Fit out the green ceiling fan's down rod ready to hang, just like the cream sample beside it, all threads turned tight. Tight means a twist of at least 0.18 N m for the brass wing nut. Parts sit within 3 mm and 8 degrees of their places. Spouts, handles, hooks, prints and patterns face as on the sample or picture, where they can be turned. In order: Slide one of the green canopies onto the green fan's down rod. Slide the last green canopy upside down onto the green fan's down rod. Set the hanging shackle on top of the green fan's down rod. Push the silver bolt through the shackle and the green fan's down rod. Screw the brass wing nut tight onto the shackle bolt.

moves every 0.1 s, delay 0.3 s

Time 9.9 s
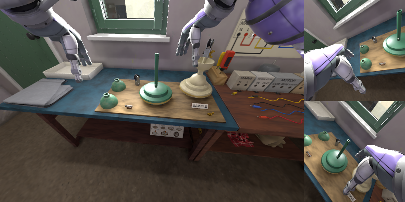C542 R532532344500600500474500596096t515488623i521606624m504606625r487607622e598522294 L448533322500600500527500404096t515512623i521394624m504394625r487393622e398512256

hold
B501501499
B502504495
B504509489
B507514483
B509518478
B511521474
B513525469
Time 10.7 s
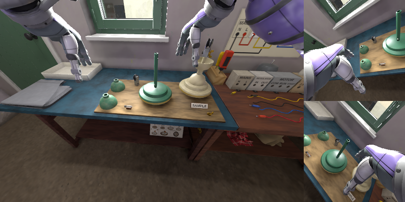C542 R532532344500600500474500596096t515488623i521606624m504606625r487607622e597522293 L448533322500600500527500404096t515512623i521394624m504394625r487393622e397512257

B514527466
B515530463
B517533459
B518535457
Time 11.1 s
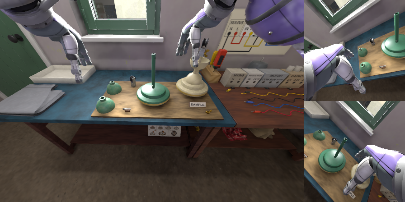C542 R532532344500600500474500596096t515488623i521606624m504606625r487607622e598522294 L448533322500600500527500404096t515512623i521394624m504394625r487393622e398512256

B519536456
B520537454
B520536454
B520537453
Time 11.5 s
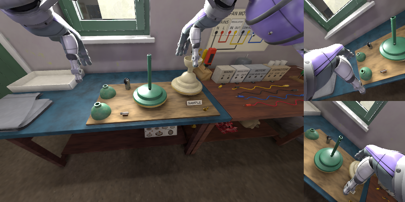C542 R532532344500600500474500596096t515488623i521606624m504606625r487607622e598522294 L448533322500600500527500404096t515512623i521394624m504394625r487393622e398512256

B519536455
B518534457
B517532460
B516530463
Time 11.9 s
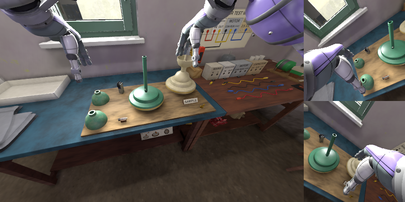C542 R532532344500600500474500596096t515488623i521606624m504606625r487607622e597522292 L448533322500600500527500404096t515512623i521394624m504394625r487393622e397512258

B514527466
B513525469
B511521474
B509517478
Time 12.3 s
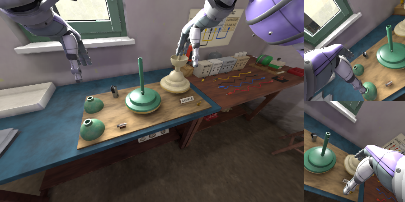C542 R532532344500600500474500596096t515488623i521606624m504606625r487607622e598522294 L448533322500600500527500404096t515512623i521394624m504394625r487393622e398512256

B506513483
B504509489
B502505495
hold
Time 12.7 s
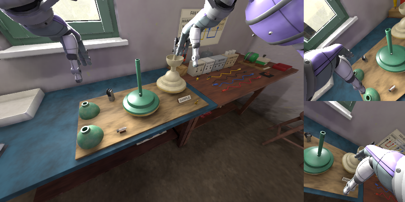C542 R532532344500600500474500596096t515488623i521606624m504606625r487607622e598522293 L448533322500600500527500404096t515512623i521394624m504394625r487393622e398512256

hold
hold
Lm500502500
Li498500500m500519499r500511501
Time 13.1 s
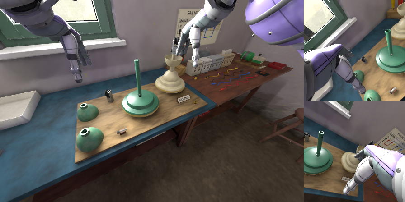C542 R532532344500600500474500596096t515488623i521606624m504606625r487607622e598522294 L448533322500600500527500404096t515512623i521394624m504394625r487393622e398512256

Li496500500m500544485r500542494
Li495500500m501556462r502564467
Lm502542456r503552448
Li498500500m502519468r503525455
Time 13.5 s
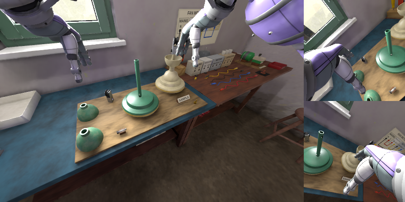C542 R532532344500600500474500596096t515488623i521606624m504606625r487607622e598522294 L448533322500600500527500404096t515512623i520394624m504405625r488400622e398512256

Lr501503475
Lm501501494r500500492
Lm500500495r500499496
Rm500498500 Lr500500498
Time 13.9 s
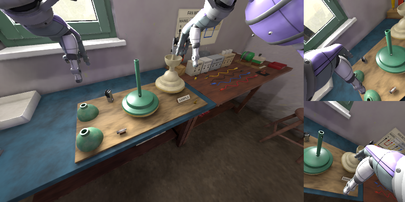C542 R532532344500600500474500596096t515488623i521606624m504606625r487607622e598522294 L448533322500600500527500404071t515512623i516396624m506456580r490460572e398512256

Ri498500500m500481499r500489501
Ri496500500m500456485r500458494
Ri495500500m502444462r502436467
Rm502458456r503448447
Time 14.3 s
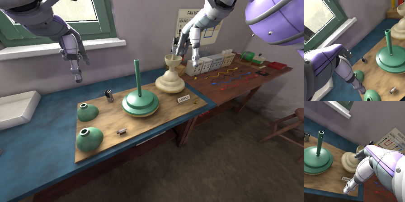C542 R532532344500600500474500596096t515488623i521606624m504605625r487606622e598522294 L448533322500600500527500404072t515512623i516395624m506456574r490460566e398512256

Ri498500500m502481468r502476456
Rr501496478
Rm500499493r500499493
Ri500499500m500500495r500500495
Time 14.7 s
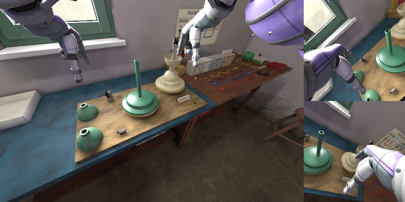C542 R532532344500600500474500596071t515488623i516604624m506544582r490540575e598522294 L448533322500600500527500404072t515512623i516395624m506456574r490460566e398512256

Rt500506501i499494501r500501496 L497503501500500499500t500494501i500505501
Rt500511501i499489501 L492507502501499497500t500489501i500511501
Rt500512501i500485501 L485513503502498494500t500489501i500511501
Rt500513500i500486500 L477521505503497492500t500487500i500512500
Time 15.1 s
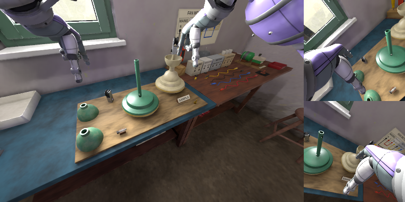C542 R532532344500600500474500596069t515489623i515603624m506544575r490540567e598522294 L448534322501600500527500404070t515511623i516396624m506456574r490460566e397513256

Rt500513500i500487500 L472526507504497490500t500487500i500513500
Rt500513500i500488500 L469529508505497488500t500487500i500513500
Rt500513500i500487500 L468530507505497488500t500486500i500513500
Rt500512500i500488500 L469530507504496488500t500498500i500502500
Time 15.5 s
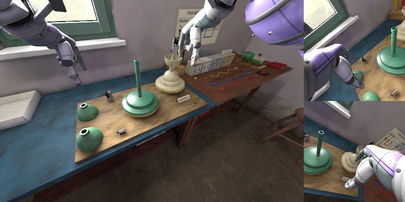C542 R532532344500600500474500596047t515503624i515587625m506544574r490540566e598522294 L441540324510599504530501405049t515497624i516410625m506456574r490460566e391521249

Rt500510500i500488500 L470530508504496488500t500487499i500513499m500500498r500500499
Rt500509500i500493500 L470532508505496488500t500501500i500502500m500500501r499500500e490516475
Rt500509500i500495500 L471532508505496488500t500497500i500504500m500500501r500500501
Rt500503499i500494499 L473532508505496488500t500494499i500507499m500500501r500500501
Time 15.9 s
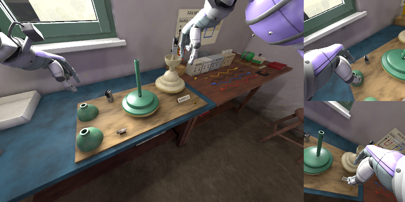C542 R532532344500600500474500596024t515518624i515572625m506543574r490540566e598522294 L428553328527596511535501406031t515486624i516422625m506456574r490460566e384531237

Rt501517495i503479494m500500498r500500498 L476533508504497489500t501477495i502523494m500500497r500500497
Rt500503500i500499500m500500501r500499500 L480532508504497490500t500497500i500503500m500500499r500500499
Rt501512497i501491497m500500499r500500499 L487527506504497491500t500506501i499491502m500500501
Rt502522492i503483492m500500497r500501498 L493518504502498495500m500500502r500500502
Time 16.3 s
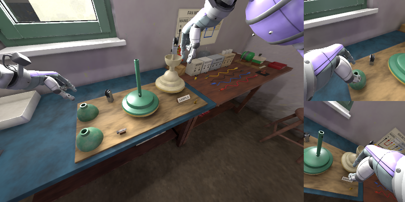C542 R532532344500600500474500596012t515527624i515564625m506543574r490540566e598522294 L417567331543588519540501408020t515479624i516430625m506457574r490460566e381538228

Rt500495502i499507502m500500501r500500501 L497509502501499498500
Ri498513504m500500502
Rt499489503m500500502 L500501500
hold
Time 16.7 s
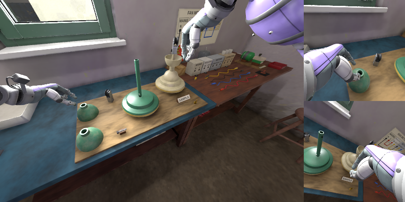C542 R532532344500600500474500596000t516541621i517551621m506543572r490541564e598522294 L412576334551582524543500410022t515479624i515427626m506457574r490460566e381542226

hold
hold
L503504501500500499500t500499500i500502500
L505508502t500495500i500506499m500500499r500500499
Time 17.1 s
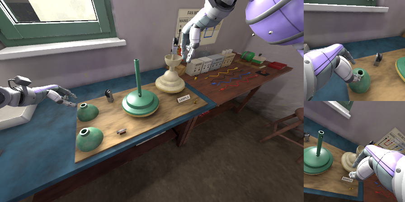C542 R532532344500600500474500596009t515530624i515564625m506544574r490540566e598522294 L412577334551582525543500410024t515480624i515426626m506457574r490460566e381542226

L507514503t500498500i500501500m500499500r501500500
L508516504m500499500r501500500
L507514504m500500501r500500501
L505510503r499500500
L503506501
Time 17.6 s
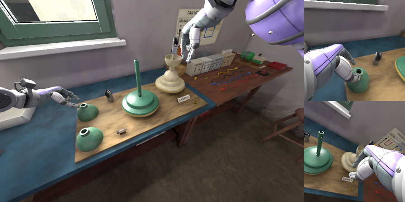C542 R532532344500600500474500596009t515530624i515564625m506544574r490540566e598522294 L415582335552582525543500410020t515478624i515428626m506456574r491460566e382544228

L502504501e500498501
hold
hold
hold
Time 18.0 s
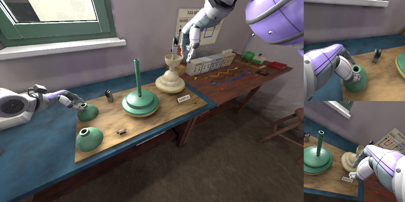C542 R532532344500600500474500596009t515530624i515564625m506544574r490540566e598522294 L416585336552582525543500410021t515478624i515428626m506457575r490460566e383545229

Lt500496500i500506500
hold
Lt500496500i500506499
Lt500496500i500506499
Lt500499500i500504499
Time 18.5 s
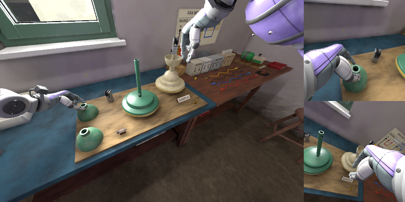C542 R532532344500600500474500596009t515530624i515564625m506544574r490540566e598522294 L416586336552582525543500410018t515477624i515430626m506457575r490460566e383545229

Lt500493498i501508498m500500498r500500498
Lt501488497i502513497m500500497r500500497
Lt501486496i502514496m500500497
L500498500m500500497r500500497
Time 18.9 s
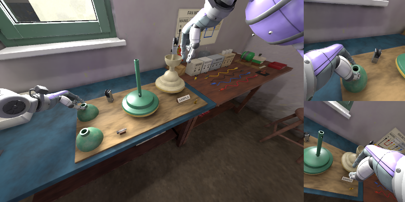C542 R532532344500600500474500596009t515530624i515564625m506544574r490540566e598522294 L416586336552582525543500410015t515475624i515433625m506457575r490460566e382545229

L500494500t501486497i502514496m500500497r500500497
L501487500m500500497
L503479500m500500497r500499497
L505470501
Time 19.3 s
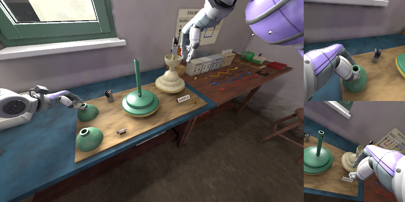C542 R532532344500600500474500596009t515530624i515564625m506544574r490540566e598522294 L416585336552582525543500410013t515474624i515435625m507456570r490460562e382544229

L508463502m500500497r500499497
L513457503
L516456504m500500497r500499498
L519456504e504483515
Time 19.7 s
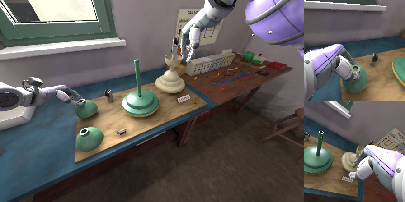C542 R532532344500600500474500596009t515530624i515564625m506544574r490540566e598522294 L418572337552582525543500410013t515474624i515435625m507456567r490459559e382541230

L521459504e505482516
L524460505m500499498r500499499
L526460506
L527462506
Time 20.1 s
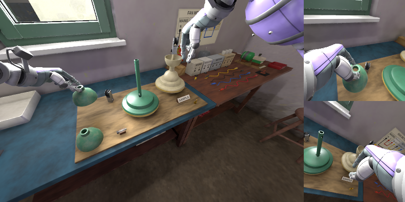C542 R532532344500600500474500596009t515530624i515564625m506544574r490540566e598522294 L425556338552582525543500410013t515474624i515435625m507456564r490458557e384535237

L529462506
L531465507
L533467507e517479524
L535468508e518478522
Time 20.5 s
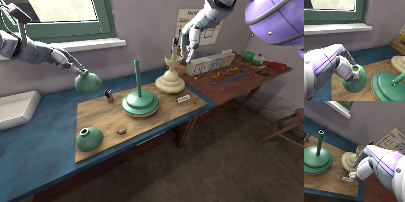C542 R532532344500600500474500596009t515530624i515564625m506544574r490540566e598522294 L437539341552582525543500410014t515474624i515435625m507455563r490457556e389528246

L536470508
L538473508
L540476508
L541481509
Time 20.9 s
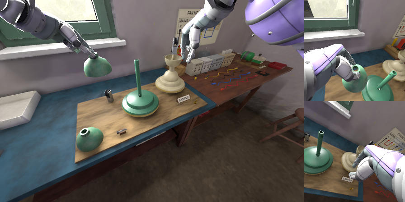C542 R532532344500600500474500596009t515530624i515564625m506544574r490540566e598522294 L453524344552582525543500410014t515474624i515435625m507455563r490457556e397519257

L543485509e529483520
L540493509
L536499507
L528504506
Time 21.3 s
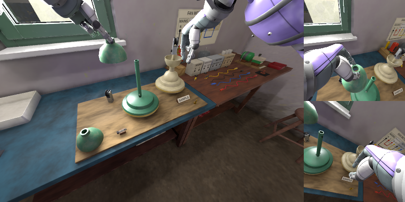C542 R532532344500600500474500596009t515530624i515564625m506544574r490540566e598522294 L471515348552582524543500410014t515474624i515435625m507455563r490457556e409512267

L517506504
L508505502
hold
hold
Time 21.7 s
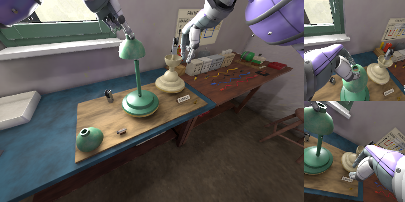C542 R532532344500600500474500596009t515530624i515564625m506544574r490540566e598522294 L483515351552582524543500410014t515474624i515435625m507455563r490457556e417510272

L500500499
hold
L500500500
L500502500
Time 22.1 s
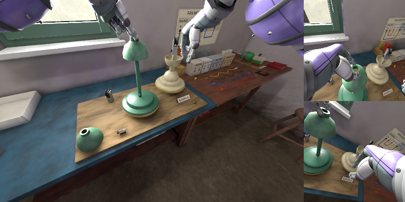C542 R532532344500600500474500596009t515530624i515564625m506544574r490540566e598522294 L484516351552582525543500410014t515474624i515435625m507455563r490457556e418511272

L500505500
L500513501499500499500t502486496i501513496
L500522501
L499528500e493512499
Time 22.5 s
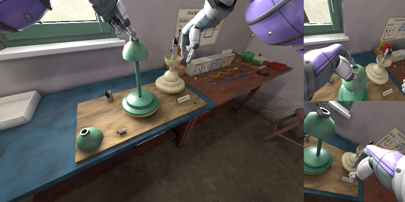C542 R532532344500600500474500596009t515530624i515564625m506544574r490540566e598522294 L484517351552582525543500410014t515474624i515435625m507455563r490457556e417511272

L499529500
L500526500
L500521500
L500522500
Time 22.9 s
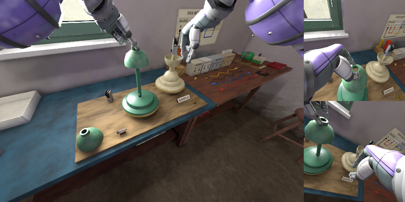C542 R532532344500600500474500596009t515530624i515564625m506544574r490540566e598522294 L484527351553582524543499410014t516474624i515435625m507455563r490457556e415517272

L500529500
L500536499e494517498
L500541500e495519498
L500542500e496521498
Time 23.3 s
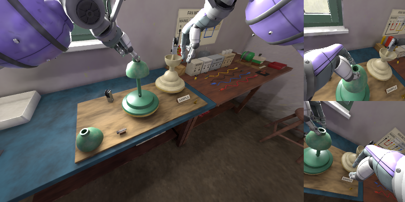C542 R532532344500600500474500596009t515530624i515564625m506544574r490540566e598522294 L484537351553582524543499410014t516474624i515435625m507455563r490457556e413523272

L500542500e497522498
L500538500
L500530500
L500519499
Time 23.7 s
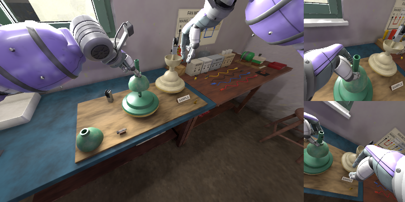C542 R532532344500600500474500596009t515530624i515564625m506544574r490540566e598522294 L484555351553582524543499410014t516474624i515435625m507455563r490457556e411532271

L500510499
L500504500
hold
hold
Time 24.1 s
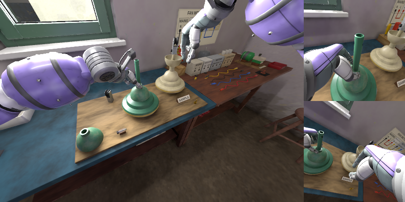C542 R532532344500600500474500596009t515530624i515564625m506544574r490540566e598522294 L484567351553581524543499410014t516474624i515435625m507455563r490457556e410538270

Lt501489498i502510498
Lt500496499i500503499
Lt500501500i500499500
Lt500501500i500499500
Lt500502500i500499500
Lt500502500i500498500
